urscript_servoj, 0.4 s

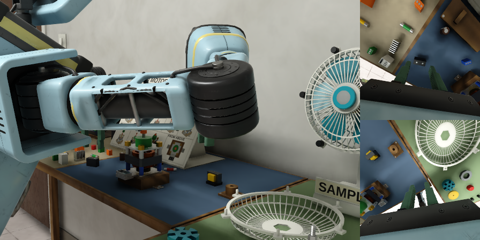R joints 130 72 -79 125 -77 104 -106, 399 -334 174, 0 0 -100, -34 -94 0, 25. L joints 126 46 -95 127 -88 87 -76, 407 172 70, 1 0 -100, 40 -92 0, 47. Torso joints 343. Base. Camera -249 -971 371, 66 73 -17, 75 -66 1
servoj([2.2674, 1.2543, -1.3728, 2.1763, -1.3357, 1.8150, -1.8420]) # right
rq_move(198) # right
servoj([2.2059, 0.8007, -1.6551, 2.2146, -1.5422, 1.5164, -1.3242]) # left
rq_move(145) # left
set_torso([0.343])
set_base([0.000, 0.000, 0.0000])

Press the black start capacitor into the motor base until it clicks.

servoj([2.2673, 1.2488, -1.3744, 2.1736, -1.3366, 1.8192, -1.8390]) # right
servoj([2.1791, 0.7996, -1.6696, 2.2193, -1.5776, 1.5008, -1.3170]) # left
